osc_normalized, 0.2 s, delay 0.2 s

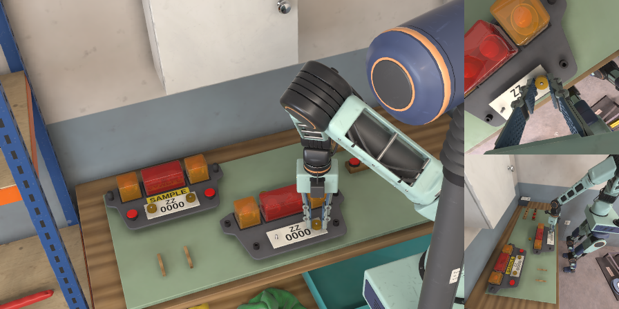R 401 132 69, 1 -1 -100, -39 -92 0, 24. Base. Camera -565 561 1187, 74 -18 -64, -30 -95 -8

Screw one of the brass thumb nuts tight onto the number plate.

[-0.005, -0.003, 0.001, -0.003, 0.000, -0.092, 0.79, 0.000, 0.000, 0.000]
